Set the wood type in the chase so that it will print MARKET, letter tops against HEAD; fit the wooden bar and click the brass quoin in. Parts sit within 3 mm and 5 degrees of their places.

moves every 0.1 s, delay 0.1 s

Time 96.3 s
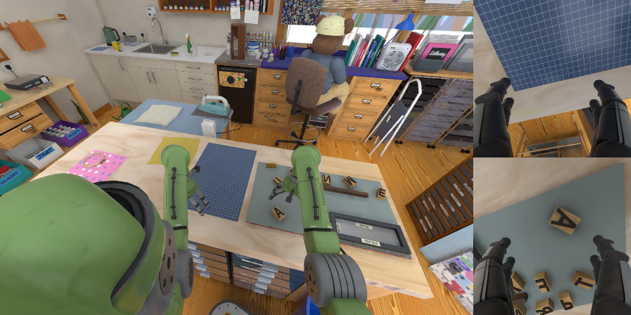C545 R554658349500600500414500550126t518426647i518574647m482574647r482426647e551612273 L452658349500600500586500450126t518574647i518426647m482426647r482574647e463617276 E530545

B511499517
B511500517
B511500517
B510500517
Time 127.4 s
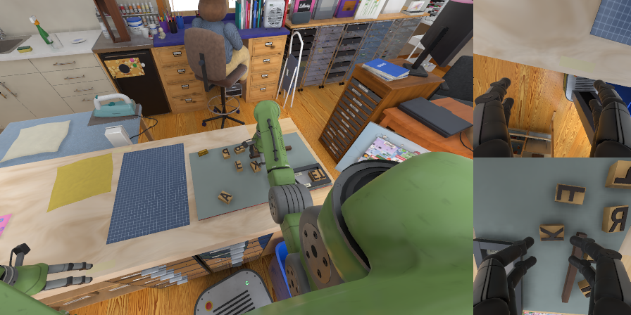C551 R526656376500600500460500591056t518464647i518536647m482536647r482465647e535609302 L375651259500600500590500544126t518574647i518426647m482426647r482574647e441614227 E474551

R500516499i500501500e500513499 Le499500500
R500517499
R501499499
R501492499
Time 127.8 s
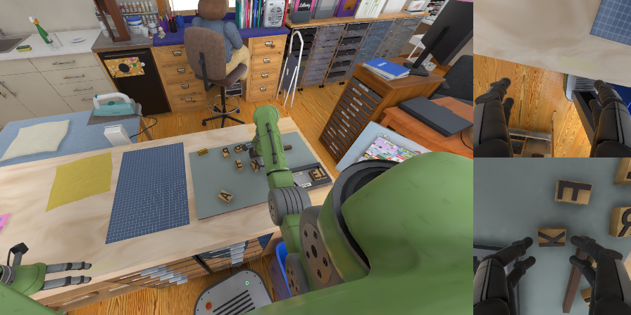C551 R526661376500600500460500591059t518462647i518537647m482537646r482463647e535612301 L375650259500600500590500544126t518574647i518426647m482426647r482574647e441612227 E474551

hold
hold
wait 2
R500497499
R500494499 L501500499
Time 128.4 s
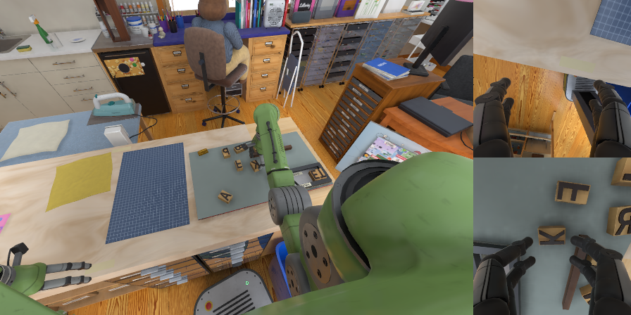C551 R526659376500600500460500591059t518462647i518537647m482537646r482463647e535611301 L375650259500600500590500544126t518574647i518426647m482426647r482574647e441612227 E474551

R500492499
R500491499
R500491499
R500493499
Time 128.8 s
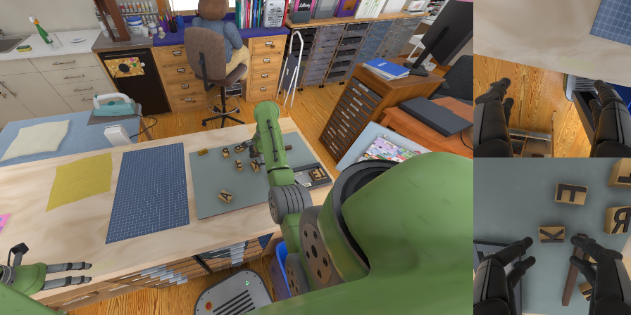C551 R526656376500600500460500591059t518462647i518537647m482537646r482463647e535610302 L376650259500600500590500544126t518574647i518426647m482426647r482574647e441612227 E474551

R500496499
hold
hold
R501499499
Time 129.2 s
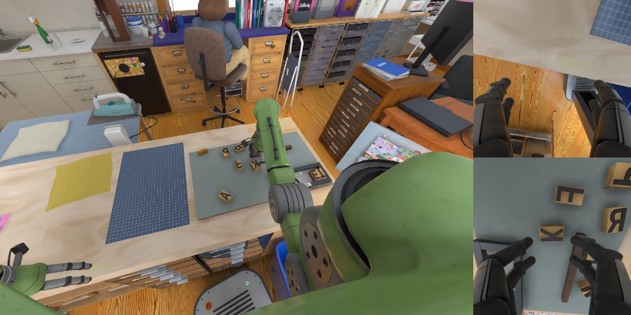C551 R526654376500600500460500591059t518462647i518537647m482537646r482463647e535609302 L376650259500600500590500544126t518574647i518426647m482426647r482574647e441612227 E474551

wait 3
R501505499
R501511499
R501516499
R501519499
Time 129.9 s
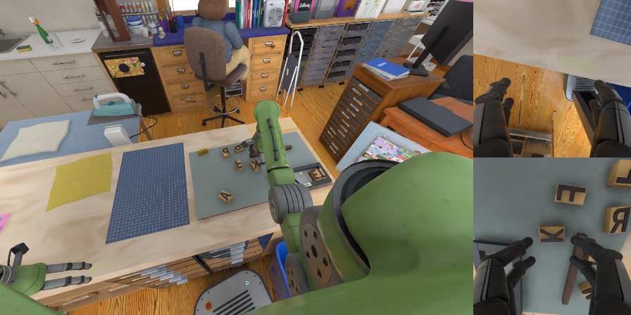C551 R526656376500600500460500591059t518462647i518537647m482537646r482463647e535610302 L376650259500600500590500544126t518574647i518426647m482426647r482574647e441612227 E474551

R501517499
R501513499
hold
R500501499
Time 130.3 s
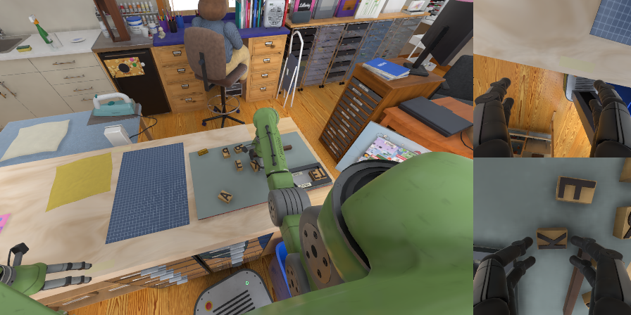C551 R526664376500600500460500591059t518462647i518537647m482537646r482463647e535613301 L376650259500600500590500544126t518574647i518426647m482426647r482574647e441612227 E474551

hold
R500500499
Rt500503500i500497500m500497500r500503500
Rt500508500i500492500m500492500r500508500
Rt500512500i500488500m500488500r500512500
Rt500511500i500489500m500488500r500511500
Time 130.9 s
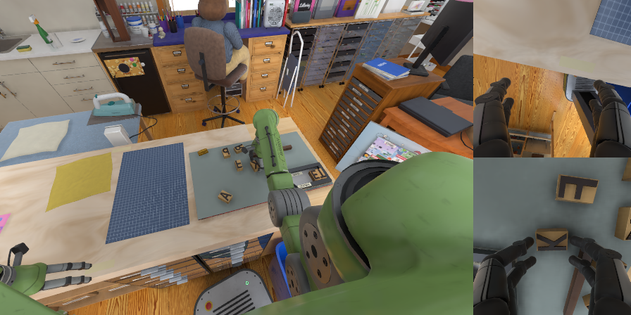C551 R526664376500600500460500591053t518466647i518534647m482535647r482466647e535614301 L376650259500600500590500544126t518574647i518426647m482426647r482574647e441612227 E474551

Rt500502499i500495499m500497499r500503499
Rt500505498i500490497m500496498r500505498
R501499499t500508497i500485496m500493497r500508497
R501493499i500487497
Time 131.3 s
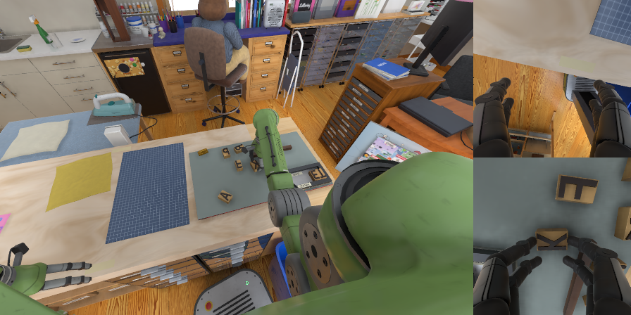C551 R526664376500600500460500591046t518469647i518531647m482525646r482475646e535614301 L376650259500600500590500544126t518574647i518426647m482426647r482574647e441612227 E474551

R500487499t500513497i500485496m500492498r500507498
R500480499
R500476499t500512498m500497500
R500478499
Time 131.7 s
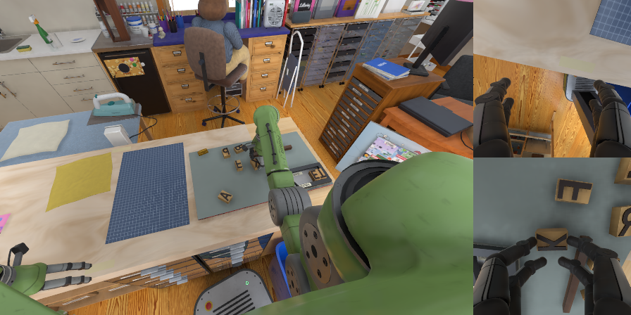C551 R526659376500600500460500591045t518470646i518531647m482516643r482484643e535611301 L376650259500600500590500544126t518574647i518426647m482426647r482574647e441612227 E474551

R501484499
R501491499
hold
hold
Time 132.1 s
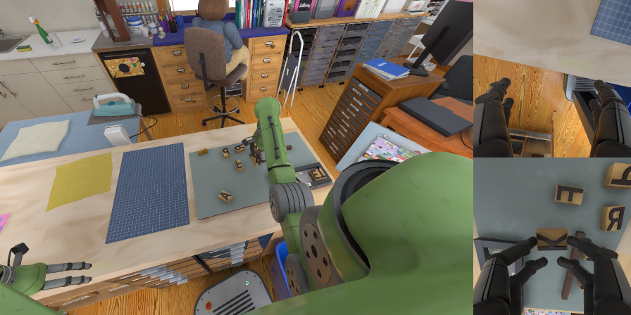C551 R526652376500600500460500591045t518470647i518531647m482515643r482484643e535607302 L376650259500600500590500544126t518574647i518426647m482426647r482574647e441612227 E474551

hold
B500500496
B500500482
B500500464
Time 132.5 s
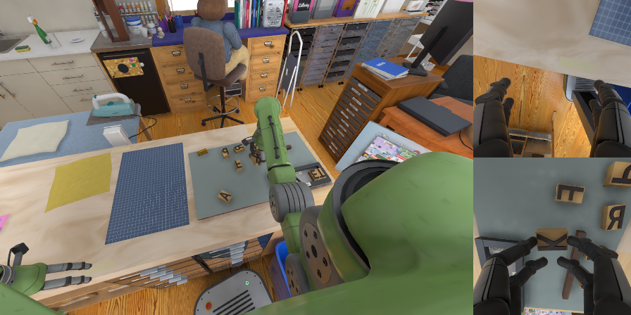C551 R526652376500600500460500591045t518470647i518531647m482515643r482484643e535607302 L376650259500600500590500544126t518574647i518426647m482426647r482574647e441612226 E474551

B500500449
B500500440
B500500437
B500500442
